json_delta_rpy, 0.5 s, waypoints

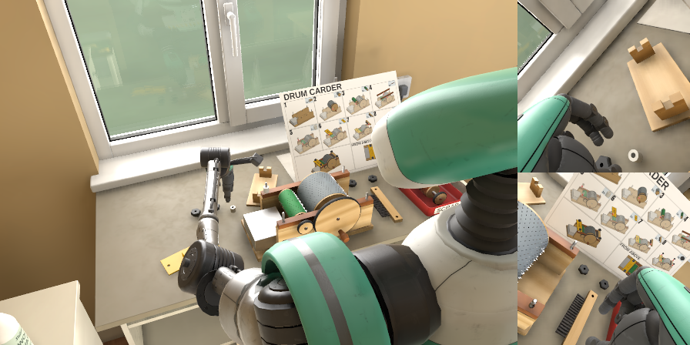R 474 -239 1019, -1 -1 -100, 100 -5 -1, 17, tips 15 25 124, 15 69 125, 6 43 74, -10 40 66, -22 39 60. L 681 170 921, 0 3 -100, -97 26 1, 30, tips 15 -25 125, 23 -69 125, 6 -69 125, -10 -40 66, -22 -39 60. Base. Camera -215 331 1655, 77 -22 -59, -31 -95 -5

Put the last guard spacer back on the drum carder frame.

{"right": {"position": {"x": -0.1, "y": 0.0, "z": 0.1}, "thumb": {"thumb_x": 0.1, "thumb_y": -0.1, "thumb_z": 0.0}, "index": {"index_x": -0.1, "index_y": -0.3, "index_z": -0.1}, "middle": {"middle_x": -0.1, "middle_y": 0.1, "middle_z": 0.2}, "ring": {"ring_x": 0.0, "ring_y": -0.1, "ring_z": 0.0}, "little": {"little_x": 0.2, "little_y": 0.0, "little_z": 0.0}}, "left": {"position": {"x": 0.4, "y": 0.7, "z": -24.9}, "rotation": {"roll": -0.5, "pitch": 0.0, "yaw": 0.0}, "thumb": {"thumb_x": -0.1, "thumb_y": -0.1, "thumb_z": 0.0}, "index": {"index_x": -0.1, "index_y": -0.8, "index_z": 0.6}, "middle": {"middle_x": 0.0, "middle_y": 0.7, "middle_z": -0.1}, "ring": {"ring_x": 0.0, "ring_y": 0.0, "ring_z": 0.1}, "little": {"little_x": -0.2, "little_y": 0.0, "little_z": -0.7}}}
